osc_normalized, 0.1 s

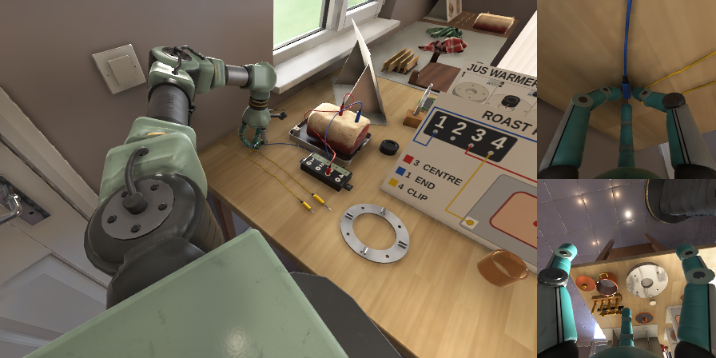R 334 -429 1123, 0 0 -100, 42 91 0, 142, tips 0 -82 147, 71 41 147, -71 41 147. L 386 649 880, -13 5 -99, 13 -99 -7, 20, tips 0 18 146, 15 -8 146, -16 -9 146. Base. Head 57 48. Camera 68 66 1425, 37 56 -74, 83 -55 0

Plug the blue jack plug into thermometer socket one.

[0.000, 0.000, 0.000, 0.000, 0.000, 0.000, -1.00, 0.000, 0.000, 0.000, 0.000, 0.000, 0.000, 0.000, 0.000, 0.000, 0.000, 0.000, 0.000, 0.000, 0.000, 0.000, 0.61, 0.000, 0.000, 0.000, 0.000, 0.000, 0.000, 0.000, 0.000, 0.000, 0.000, 0.000, 0.000, 0.000, 0.000]
